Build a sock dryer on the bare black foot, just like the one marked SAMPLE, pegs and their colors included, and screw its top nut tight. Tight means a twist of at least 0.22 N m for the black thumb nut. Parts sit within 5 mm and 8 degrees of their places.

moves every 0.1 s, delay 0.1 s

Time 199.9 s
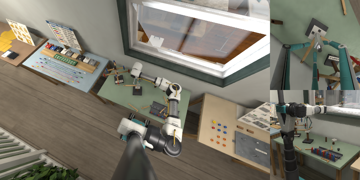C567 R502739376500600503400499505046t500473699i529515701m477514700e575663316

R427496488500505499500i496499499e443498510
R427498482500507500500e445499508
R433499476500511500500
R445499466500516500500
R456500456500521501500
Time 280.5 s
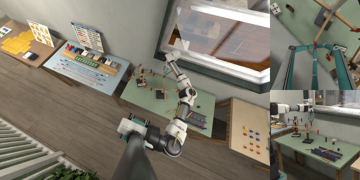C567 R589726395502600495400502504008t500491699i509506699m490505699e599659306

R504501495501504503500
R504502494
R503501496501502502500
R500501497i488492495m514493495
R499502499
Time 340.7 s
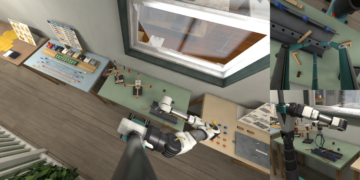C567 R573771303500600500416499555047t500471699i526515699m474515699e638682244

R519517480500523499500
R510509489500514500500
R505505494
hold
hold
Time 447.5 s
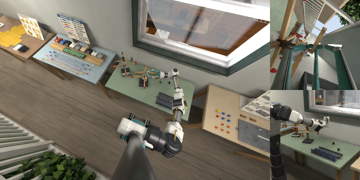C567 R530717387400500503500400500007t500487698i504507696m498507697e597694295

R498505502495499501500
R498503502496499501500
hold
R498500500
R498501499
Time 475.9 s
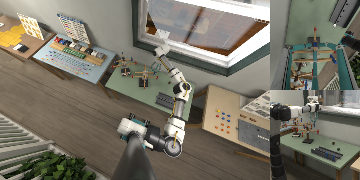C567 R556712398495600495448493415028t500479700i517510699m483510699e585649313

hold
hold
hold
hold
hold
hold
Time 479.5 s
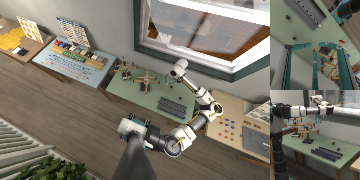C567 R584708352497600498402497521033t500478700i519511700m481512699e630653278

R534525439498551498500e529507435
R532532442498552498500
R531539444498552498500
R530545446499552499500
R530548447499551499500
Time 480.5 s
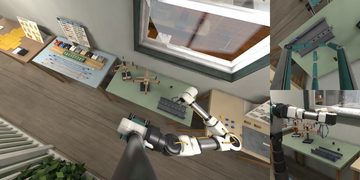C567 R610740310499600499503501600033t500478700i519511700m481512699e645661229

R529550447500551499500
R529549448500550499500
R526544453500546499500
R523538459501539499500
R517527470501529499500
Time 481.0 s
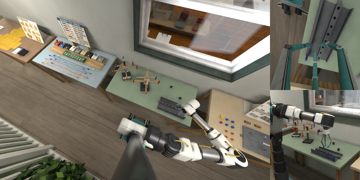C567 R622759292499600499564501577033t500478700i519511700m481512699e644660208

R511518479500520499500
R505510488500512499500
hold
R500502497
hold
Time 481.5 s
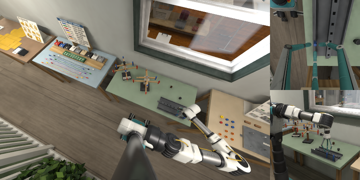C567 R626765285500600500580500560033t500478700i519511700m481512699e642658202

hold
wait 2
R499501500
R499504500
R499510500
R499515500
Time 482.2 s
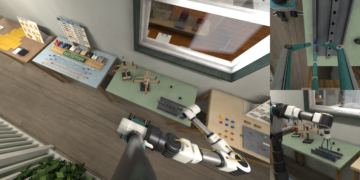C567 R626767285500600500580500560033t500478700i519511700m481512699e642658202

R498515500
R498512500
R498507500
hold
hold
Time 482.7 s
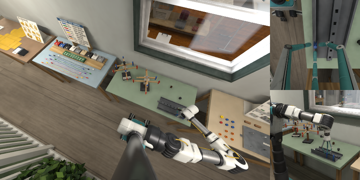C567 R626771285500600500580500560033t500478700i519511700m481512699e643660203

Rt500504500i498498500m502499500
R499499499t500506500i496497500m504497500
Rt500506500
Rt500506500i496498500m504498500
Rt500506500i496498500m504498500
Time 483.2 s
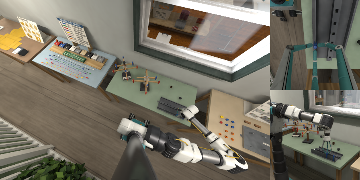C567 R626772285500600500580500560022t500484700i516509699m484509699e643660204

Rt500506500i496498500m504498500
Rt500506500i496498500m504498500
Rt500506500i496498500m504498500
Rt500501499i500499500m504498500
Rt500500499i500500499m504497500
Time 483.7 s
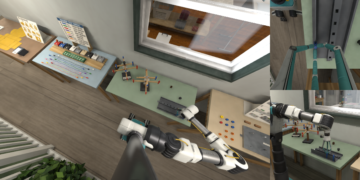C567 R626772285500600500580500560011t500491701i512507700m490506700e643660204

Rt500507497i494496497m504497498
Rt500512496i488493495m508495496
Ri488493496
Rt500510497m509495497
hold
Rm509495496
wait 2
R499493500
R499487500
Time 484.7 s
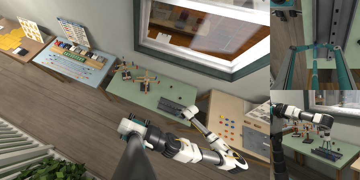C567 R626772285500600500580500560008t500492700i511507699m491505699e643660204

R499476500
R499466500
R498460500t500511496i488492495m511494495
R496456502t500509497i490493496m509495496
R486454509500499500500
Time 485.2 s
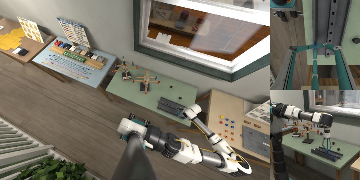C567 R626762285500600500580500560008t500493699i511507699m491506699e642657201

R475451519499498500500i489493496
R464448528499497500500e506503526
R457447534499496499500e508504538
R454446537499495499500
R453445538499495499500
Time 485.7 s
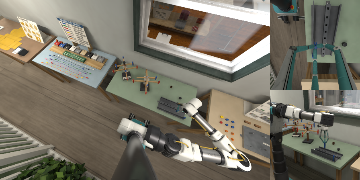C567 R616743294501600500578500563008t500493699i511507699m491506699e643656206

R452445538499495499500
R452445538500495499500
R452445538500495499500
R452445538500496500500
R452445538499496500500
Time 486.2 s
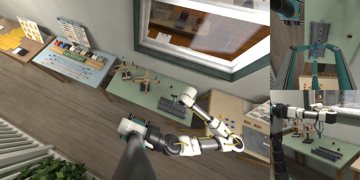C567 R598722308502600500574499568008t500493699i511507699m491506699e645657229

R452445538499496500500e488481569
R451445538499495499500e486473566
R451446538500495499500e482460563
R451449538500495499500e477451558
R450453538500495500500e472452556
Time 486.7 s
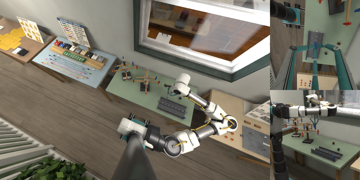C567 R580701323503600499569499572008t500493699i511507699m491506699e640649257

R449461540499495500500e468453553
R447471542500495500500e464461552
R445484544500496500500e460472553
R442495546500496499500e457485554
R440505547500496499500e453495555
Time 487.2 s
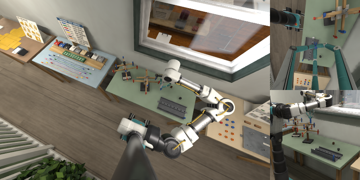C567 R560689339503600498565499576008t500493699i511507699m491506699e627632279

R439512549500495499500e449501554
R438515549501495500500
R438516550501495500500i487492495m512494496
R438517549501495500500t500510497i486491494m513494495
R438517549501495499500t500511496i484491493m514493494
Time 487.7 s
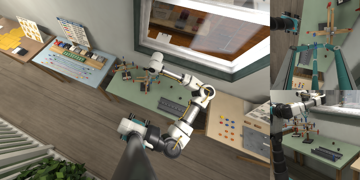C567 R537694357504600498560499580008t500493699i511507699m491506699e607631300

R438517549501495499500
R439517548501496499500e429508534
R444515544501496500500i485491494
R452513538501496500500
R464509528501497500500
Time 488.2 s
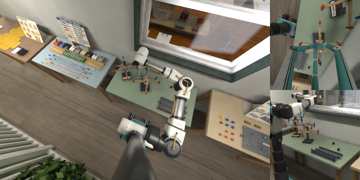C567 R515700375505600497555500584008t500493699i511507699m491506699e581634314

R476506518
R486503510t500507498i489493496m510495496
R492501505
hold
hold
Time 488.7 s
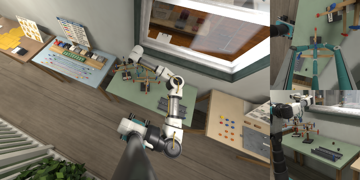C567 R507703382506600498553499585008t500493700i511507699m491506699e568636317

hold
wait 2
R500500497501499501500
R501502495503498503500
R502503493504497504500
R502504492504497505500
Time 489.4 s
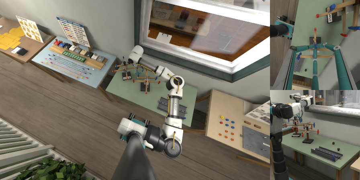C567 R507703382505600499553499585008t500493700i511507699m491506699e569637317

R501503493
R500502496502499502500
R499502498
R499503499
R499505499i487494495
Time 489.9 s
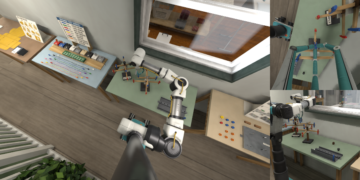C567 R507704380500600503550497586008t500493700i511507699m491506699e575638316

R499508499
R499513499
R500519499
R500524499e501511502
R500526499
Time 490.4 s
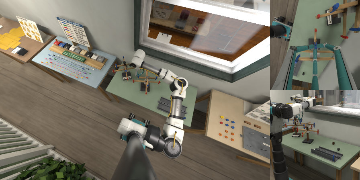C567 R508708380500600503550497586008t500493700i511507699m491506699e576641316

R500522499
R499517499
R499510499
hold
hold
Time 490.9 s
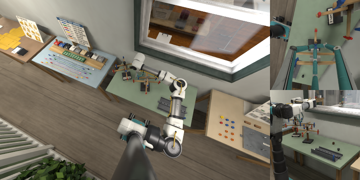C567 R508717380500600503550497586008t500493700i511507699m491506699e577644316

hold
hold
Rt500504499i494496498m505497498
Rt500501500i500500501m500500501
Rt500499500i501501500m499501500
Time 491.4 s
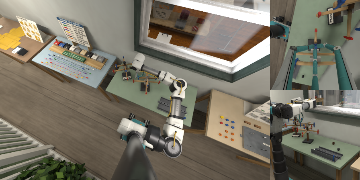C567 R508717380500600503550497586009t500492700i511507699m491506699e577645316

Rt500498500i501501500m499501500
Rt500498499i501501499m498501499
Rt500497500i502501500m498501500
Rt500490500i507503500m492504500
Rt500490500
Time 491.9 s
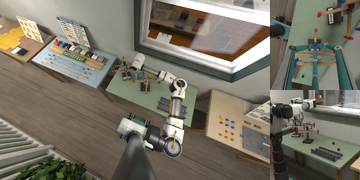C567 R508717380500600503550497586015t500489700i513509700m488508699e577645316

Ri503501500m496502501
hold
hold
Rm500499500
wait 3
R496494500
R494487499
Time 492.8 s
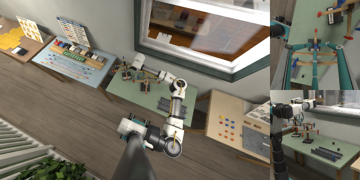C567 R508717380500600503550497586029t500479700i518511700m482510700e577645316

R492478498
R495472494t500498500i501500500m499501500
R512476482500502500500
R533484469500503500500e544491484
R552492458499504500500e562494475
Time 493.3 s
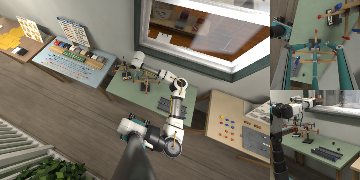C567 R508710379500600503551497586031t500478700i519511700m481511700e577641316

R562496452499505500500e570495467
R566498449499505500500
R566498448499505500500
R566499448499505500500
R565499448498505500500
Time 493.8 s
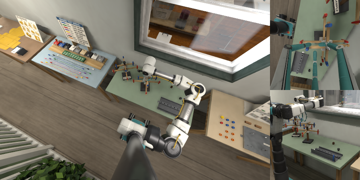C567 R530707362500600504556497583032t500477700i519511700m481511700e603638304

R565499448498505500500
R565499448498505500500e555503440
R565500448499505499500e552500434
R565502449499505499500
R563507449499505499500
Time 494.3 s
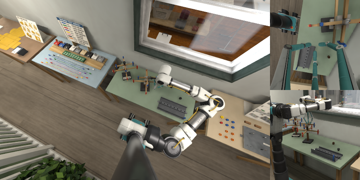C567 R556708343500600503561498579032t500477700i519511700m481511700e626641282

R562511452499505500500
R560519453499505500500
R558527454499505500500
R557535455499505500500e521517425
R556540456499505499500
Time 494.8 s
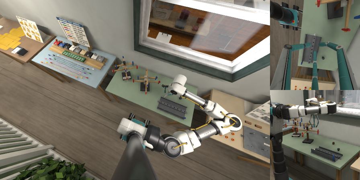C567 R580713325500600502566499575032t500477700i519511700m481511700e641644255

R555543456499505499500
R554544456499505499500
R554545456499505499500
R555545456499505499500
R555544457500505500500
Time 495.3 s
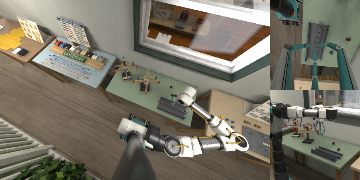C567 R603731309500600501571499570032t500477700i519511700m481511700e646652228

R555544457500505500500
R555544457500505499500
R555545456500505499500
R555545456499505499500
R554544457500505499500
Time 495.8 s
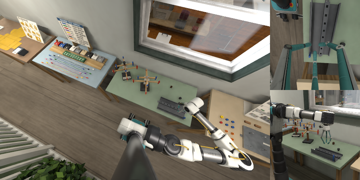C567 R624749293500600501576500565032t500477700i519511700m481511700e644654206

R550540460500504499500
R543535465500503499500
R532525474500502499500
R522517482500502499500
R512509490
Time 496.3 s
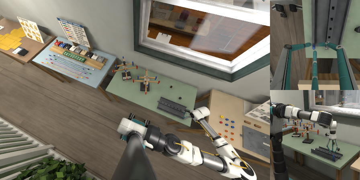C567 R643764279500600500579500561032t500477700i519511700m481511700e641653195

R506504494
hold
hold
hold
hold
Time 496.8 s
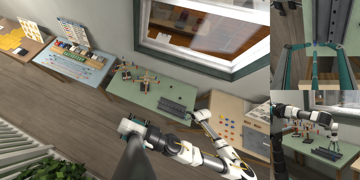C567 R647767277500600500580500560032t500477700i519511700m481511700e640653194

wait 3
R498498500
hold
hold
R498489500
R498481500
R498481500
R498487499
hold
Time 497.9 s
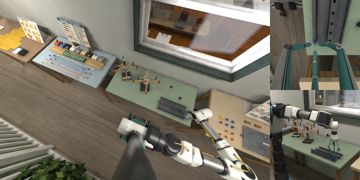C567 R647763277500600500580499560032t500477700i519511700m481511700e640652193

R499497500
hold
hold
B504501500
B516501500
B530502500
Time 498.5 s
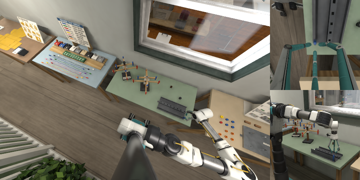C567 R647762277500600500580500560032t500477700i519511700m481511700e640652193

B537502500
B532502500
B518501500
hold
hold
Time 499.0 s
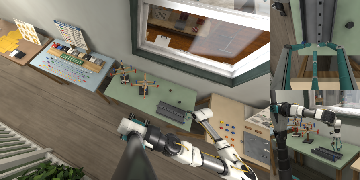C567 R646762276500600500580500560032t500477700i519511700m481511700e639652191

hold
hold
hold
hold
R496500493
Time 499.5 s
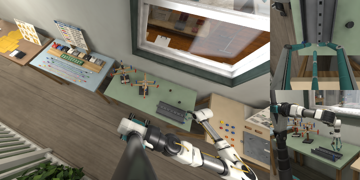C567 R647762277500600500580500560032t500477700i519511700m481511700e640652192

R493502486
R488505473
R485507463
R485508463
R488506470
